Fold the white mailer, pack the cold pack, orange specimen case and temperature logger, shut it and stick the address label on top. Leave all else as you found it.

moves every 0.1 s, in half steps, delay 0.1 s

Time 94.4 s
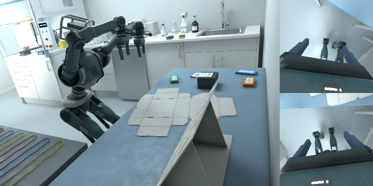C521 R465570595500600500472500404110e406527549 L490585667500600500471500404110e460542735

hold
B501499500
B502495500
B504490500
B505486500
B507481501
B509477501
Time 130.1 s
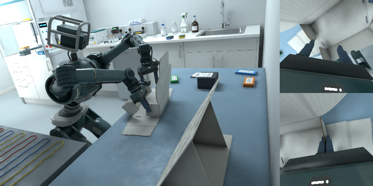C521 R492624500539591488469500405002e416551461 L497607549503600498407502463076e479548623

L483502543504576502495e507510544
L485502544503578504500e505510543
L486502542504572504500
L492502525504546502500
L497502510
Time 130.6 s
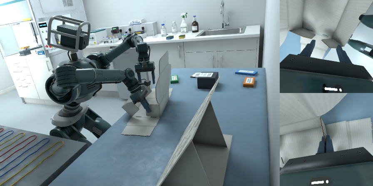C521 R492624500539591488469500405002e416552461 L492607561500600500404500527071e480550634

hold
L501500498
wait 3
L498500499
hold
hold
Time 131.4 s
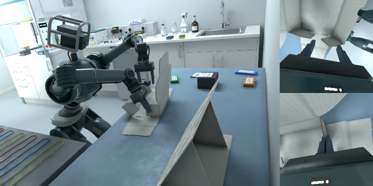C521 R492624500539591488469500405002e416552461 L492607561501600500405500530071e480550635

L503502499
hold
L501508498500502500496
L498518499500504500500
L504524497500504500500
R498516499 L513518496
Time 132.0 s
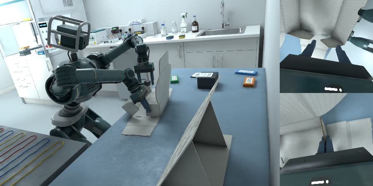C521 R492624500539591488469500405002e416552461 L492609561501600500405501532067e481551635

L522512491499502502500
R496518500 L527512491
L530512490
L530514490
R497516501 L528516489501500498500
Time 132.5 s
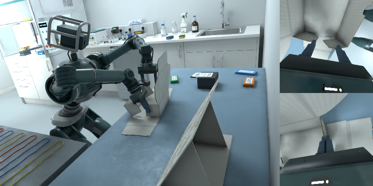C521 R492624500539591488470500405002e416552461 L497610559499600500406500533067e482554633

R497516501 L526518488
L523520489e501504485
R498516499 L522522491
R498516499 L515522492500500500495
L507520495
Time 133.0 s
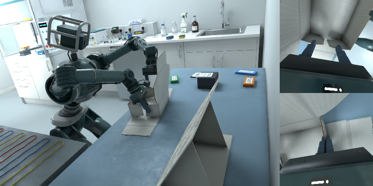C521 R491625501539591488470500405002e416552460 L504613556500600500406500533066e482556628

L500520496
L497520496
L496520498
L496518500500500500495
hold
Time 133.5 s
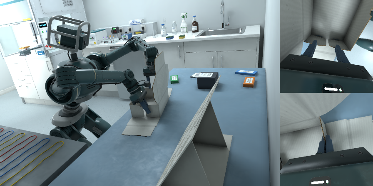C521 R491625501539591488470500405003e416552460 L504614555501600500406501533056e483556628

L496516500501500503500
hold
hold
hold
R503502499500500500500
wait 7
R500502500500500500511
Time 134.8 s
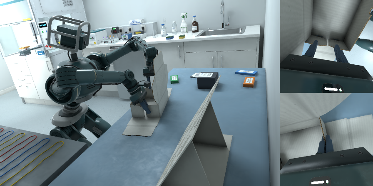C521 R491625501539591488470500405002e416552460 L504614555501600500405501533056e483556628

hold
hold
hold
R501494498
R503470499500500504500
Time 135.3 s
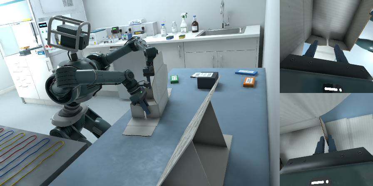C521 R491625501539591488470500405013e416552460 L504614555501600500405501533055e483556628

R504444497
R504430497
R499432488
R488452453501500503500
R473480419504500506496e441514466
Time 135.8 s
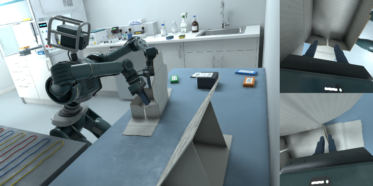C521 R491610497537592488470500405013e411549459 L504614555501600500405501533055e483556628

R461512400505500516500e441526461
R455534403507500526500e456534467
R450548403510502534500 L497516501
R450550408512502535491e479548476 L497518501
R451552410510500534500 L497520501
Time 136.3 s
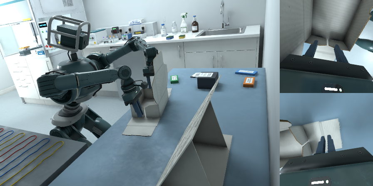C521 R479617472516599495469500405000e399558451 L504614555501600500405501533055e483556628

R456556418509500531500 L497522501
R472562444505500521500e501538489 L497524501
R487564473502500510500e504538491 L497526501
R496552491
R502532496
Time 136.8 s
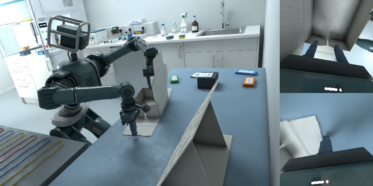C521 R472631460500600500470500405000e399566448 L504614555502600500406502533055e483556628

R503516499
hold
hold
R505508503
R508506506
R509506509
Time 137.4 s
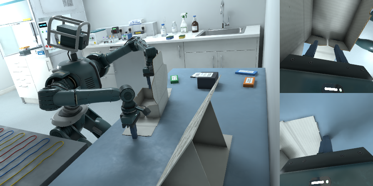C521 R472633459500600500469499405000e399567448 L504614555502600500406502533055e483556628

R510506512
R507506513
R507504513
R505494512
R504480509503500499500
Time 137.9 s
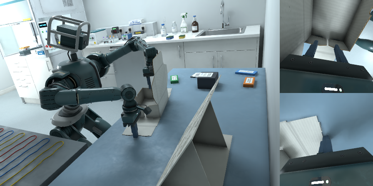C521 R473633461500600499469499405000e400567448 L504614555502600500405502533055e483556628

R506466510512500495500
R508462515522500491500
R508466520530500488500
R511470523535498488500
R511474528539498488500
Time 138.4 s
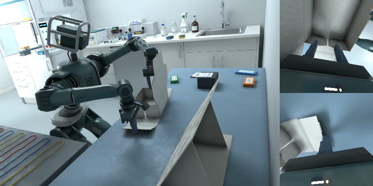C521 R474624463506598518470519407000e396568447 L504614555502600500405502533055e483556628

R512478533538500488500
R515484541535500488500
R517492547528500489500
R516504539513502487500e490504497
R513512531499506484510
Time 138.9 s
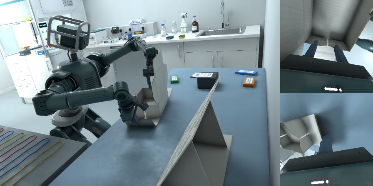C521 R477621472516590541473544414000e393571446 L504614555502600500405502533055e483556628

R511494528495508484500
R509474527494508486525
R512460530493508483500
R513460536493508483527
R514464538492508485500 L496526503
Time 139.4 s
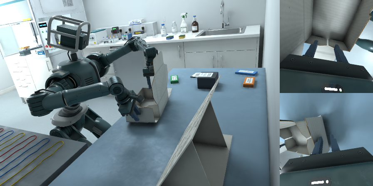C521 R479615479532589533472542414033e388570445 L504614555502600499406502533056e483556628

R516470544492504489528
R518480549493502496500
R519490552495500502528e535474511
R520502550e532472512
R517510547497500501525e532480512
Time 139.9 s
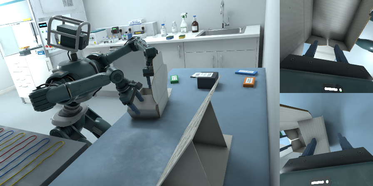C521 R482610490536589527472538412074e392566447 L504614555502600499406502533055e483556628

R514518538
R513522531
R509518518
hold
hold
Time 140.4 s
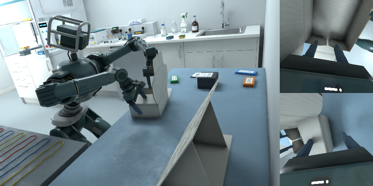C521 R485613498537589527472538412094e399563449 L504614555502600499406502533055e483556628

hold
R504506506496500503496
R507508517494500504493
R509508522491500504500
R510508521491500504496
R508508520491500504500
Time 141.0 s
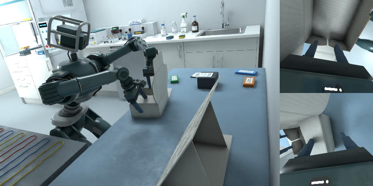C521 R486613502535591523471534411084e403561451 L504614555502600499406502533055e483556628

R508508520492500503490
R509506522493498501500
R509508522495498502492
R509514518488500505500
R507520513480500508496
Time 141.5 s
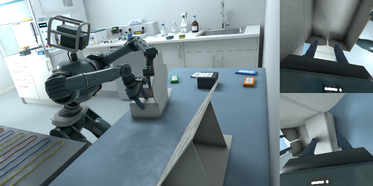C521 R487614507534592518471529409066e408559453 L504614555502600499406502533055e483556628

R504524504473500509500
R504530497470500510494e539472533
R504534493472500506500
R505536494478500500492
R509532487482502487500
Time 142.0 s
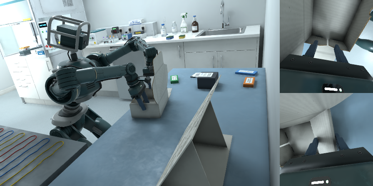C521 R488621508527596495469504405053e419553462 L504614555502600499406502533055e483556628

R515530488487500478490
R512528486492500480490
R505526489497500487494
R502530492
R500534496
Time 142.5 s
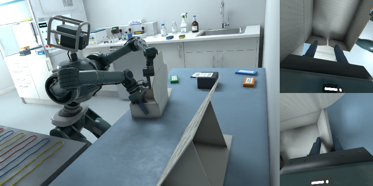C521 R490627504540591487469500405035e418555460 L504614555502600499406502533055e483556628

R500534496
R498538495499500502492
R499524493
R500510491500498500487
R501504485499498497500
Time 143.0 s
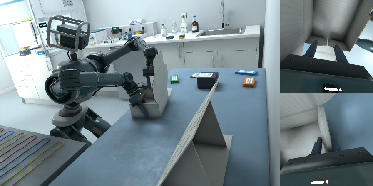C521 R489629504539591486468499405029e419555460 L504614555502600499406502533055e483556628

R502502483496498496490
R499508479493498496500
R498516481494498499500
R497514483
R503502499502500501500 L503502499500500500500
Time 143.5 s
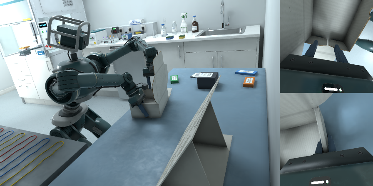C521 R489629501539591484469497405012e417556459 L504614555502600499406502533055e483556628

hold
hold
R501502498498500499503
hold
R500502496498500499500 L497512501501500503500
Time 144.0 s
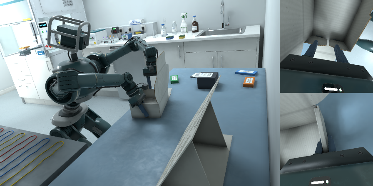C521 R489629501539591485469498405015e417556459 L504613555502600499406503533056e483556628

R497500487496500498500 L494524504504500506500
R495496484495500497500 L492532507
R496488485 L492534507504500506500
R500484487498502499497
R501488489498502499497
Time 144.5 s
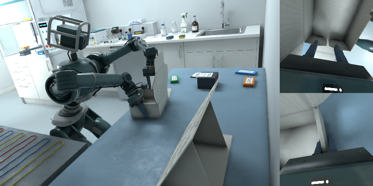C521 R488627500540590484470496405016e415555458 L504614555501600499406501533054e483556628

R501496489498502499497
hold
R502504492
R500514491
R500526491
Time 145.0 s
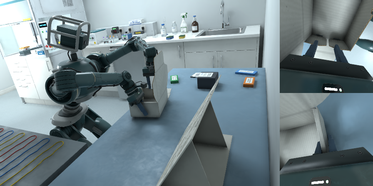C521 R488627500540590484469496405014e415555458 L503614555501600499406501533054e483556628

R500530491
R498532490
R497542492
R496546491
hold
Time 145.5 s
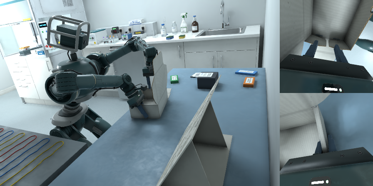C521 R488630500541590484469497405013e416557458 L503614555501600499406501533054e483557628

R496544489
hold
hold
hold
hold
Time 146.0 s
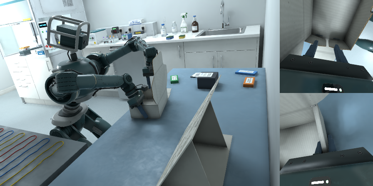C521 R488630500538591485469497405013e416557458 L503614555501600499406501533054e483557628

R500536491 L494530490
R500532491498500495500 L491526478
R501528494 L488524467
R500526496498500495503 L489522472
L497518496
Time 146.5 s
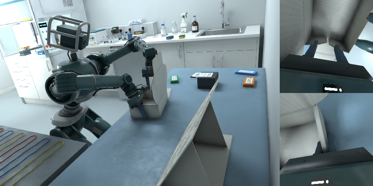C521 R487630500538591486470498405014e416557458 L502614551501600500405501533056e483557624

L504512520
L505502530e501494525
R500526496 L508490529503498504496
L507474530501492503500
L506464537499482502489
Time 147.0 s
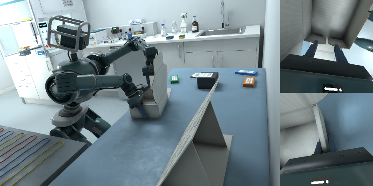C521 R488630501538591486470498405015e415557458 L503612556500600501405500532052e482556628

L511482550500460500500
L517508555502440501491
L520526559502430501500e495498549
L520528557502428501491e494498548
L520526557502430501500e492498547
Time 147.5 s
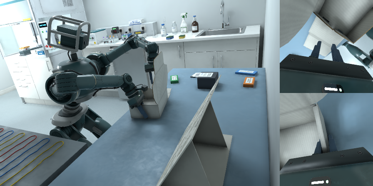C521 R488630501538591486470498405015e416557458 L507612572500600500402500481026e481553642

L522526558500430500491e492502547
L520526559500430500500e492504547
L520526559502428501492e491504545
L520528559502428501500e490504542
L520528557502430501492e489506539
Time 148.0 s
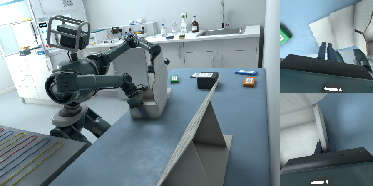C521 R488630501538591486470498405015e416557458 L511617586499600500428500430008e479554652

L520532555502434501500e490510538
L519538547501442498500e493512532
L512552533501462498500e498516521
L505558516500482500500
L502548505
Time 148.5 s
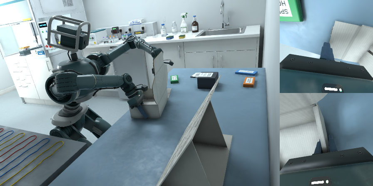C521 R488630501538591486470498405015e416557458 L515629598500600500469500405000e478558660

L502532501
L503516499
L501510498502500501500
hold
hold
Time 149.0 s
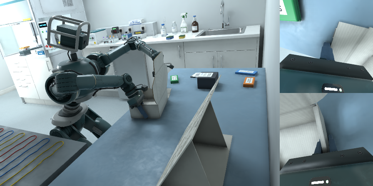C521 R488630501538591486470498405015e416557458 L515632598500600500470500405000e478559660

L500510496
L499508493
L497508487
L497506483
L497494483
L497482487496502503500
L497468487487502504500
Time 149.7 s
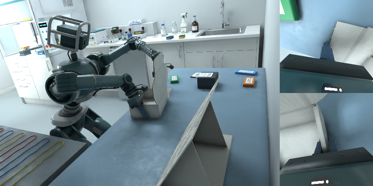C521 R488630501538591486470498405015e415557458 L515631597499600501470501405000e478559659

L497462483479500507500
L496464478470500510500
L495470475465500512500e487512534
L492476471461500512500e488514532
L490478466461500512500e492522530
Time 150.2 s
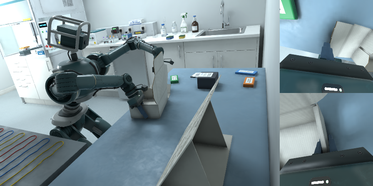C521 R488630501538591486470498405015e415557458 L514623594492598480471478407000e475561667

L488482456465502512500
L488492452471500508500
L490504457481496497500
L490512466491492487510
L491496473496492482500
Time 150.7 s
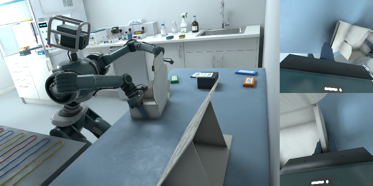C521 R488630501538591486470498405015e416557458 L511620586488590458474456414000e475565670

L493472474497494483521
L490458466496494482500
L490460462498492481525e493466492
L490464457499492484500e496462482
Re504502502 L488470452502496487529
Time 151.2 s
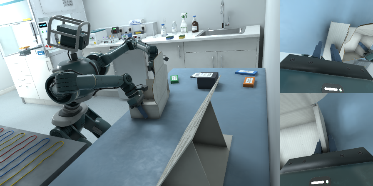C521 R488630501538591486470498405015e416557458 L509614579506589455473458413033e473560671

L488480449504498493500
L486490448504500497528
L488500449503500499500
L488510452503500499525
L490520457503500499500
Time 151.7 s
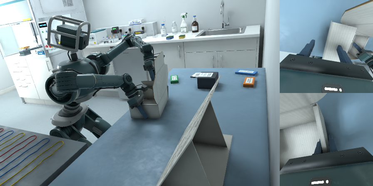C521 R487630501538591486470498405015e416556458 L505609567513589457472461412079e475553661

L492524467
L496518480
hold
hold
hold
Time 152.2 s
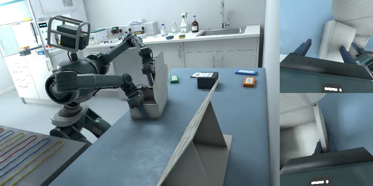C521 R487630501538591486470498405015e416556458 L503612560513589457472462412095e477553655

L500508491504500500496
L497510483508500497494
L496510476510500498500
L497508479510500498496e502482461
L496508476510500498500
L495508475508500497490
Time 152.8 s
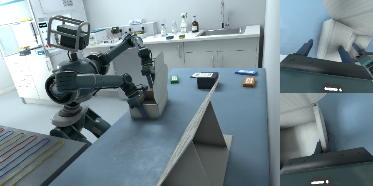C521 R487630501538591486470498405015e416556458 L502613555515592462471468410085e478549647

L496508476507502499500
L496508478505502498491
L496512480511500496500
L496518485516500495497
L500524491526500493500
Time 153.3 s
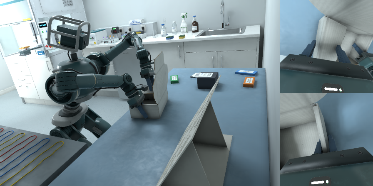C521 R487630501538591486470498405015e416556458 L500615550516593468470473408067e479548640

L502530496531500491494
L504536500528500489500
L505540498519500489491
L513538500507500481500e493490474
L517534497497500474490
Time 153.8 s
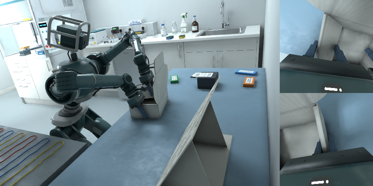C521 R487630501538591486470498405015e416556458 L501622551526596491470499405051e477545626

L517530502494500477490
L511532501495502488490
L507534504498500495495
L500536500498500499500
L502536501
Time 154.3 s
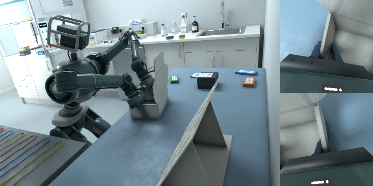C521 R487630501538591486470498405015e416556458 L503628552539591487469500405036e477544625

L500540504500500500490
L504526506500500500490
L504512509501500498490
L509506509500500496488e496492504
L512504517502500492490
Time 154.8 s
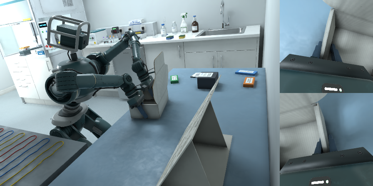C521 R487630500538591486470498405015e416556458 L503629552537592489470501405029e478545626

L512512517502502492490
L512518521504500493500
L511512519
L510502516504500496500
L511492514
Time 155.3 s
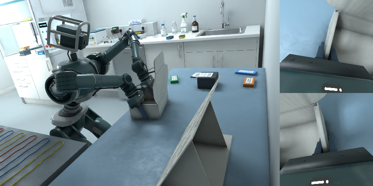C521 R487630500538591486470498405015e416556458 L504628555539591490469503405014e477544627

L511486510
L510488507
hold
hold
hold
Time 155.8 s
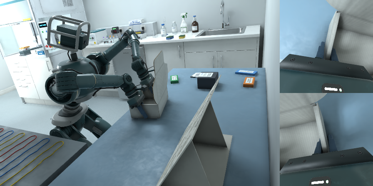C521 R487630501538591486470498405016e416556458 L504626556540591491469504405014e476543628

L508510506
L508522506
R501526494 L505530507
L504532506
L503542508e504512488
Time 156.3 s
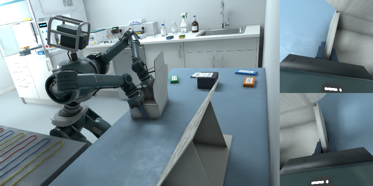C521 R488630501538591486470498405015e416556459 L505628556540591490469503405014e477544628

L503548508
R504504497500500500500 L504504497500500500500
hold
hold
hold
